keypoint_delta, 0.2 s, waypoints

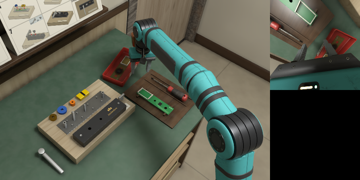R 96 908 917, 0 100 0, -98 0 -20, 58. Base. Camera 992, 6 75 66, 100 -8 0

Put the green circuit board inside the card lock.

R532508445492501522508501478
